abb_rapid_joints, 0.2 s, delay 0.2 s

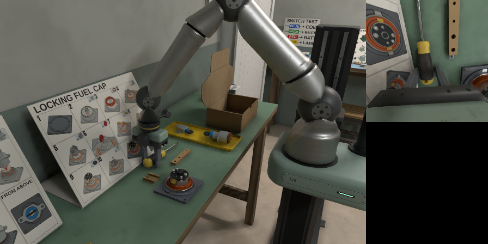R joints 77 39 14 107 -15 36 -53, 241 -460 815, 0 0 -100, 3 100 0, 42. Torso joints 488. Base. Camera 915 37 1327, -80 -44 -40, -49 87 1
MoveAbsJ [77.2,39.2,13.8,106.7,-14.8,35.9,-52.5], vmax, fine, tool0;
g_MoveTo 42.5;
Set_torso [487.6];
Set_base [0.0,0.0,0.0];

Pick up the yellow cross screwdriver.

g_MoveTo 0.1;
Set_base [0.1,0.0,0.0];
